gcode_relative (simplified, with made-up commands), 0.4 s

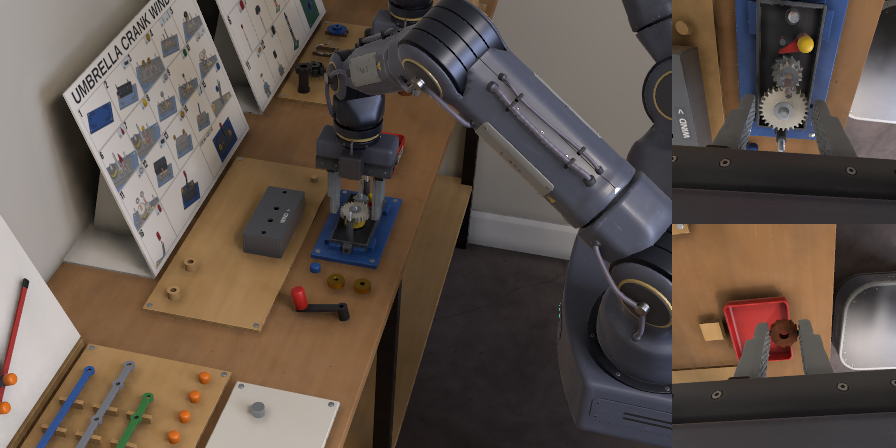R 494 -353 110, 0 0 -100, -100 -3 0, 26. L 499 -81 51, 0 0 -100, -100 -3 0, 52. Base. Camera 147 1218 1010, 23 -77 -59, -96 -29 1

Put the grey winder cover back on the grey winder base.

T1 G91 G1 X0.0 Y0.0 Z0.0 A0.0 B0.0 C0.0 S16.7
T2 G91 G1 X-0.5 Y0.6 Z8.2 A0.0 B0.0 C0.0 S52.1
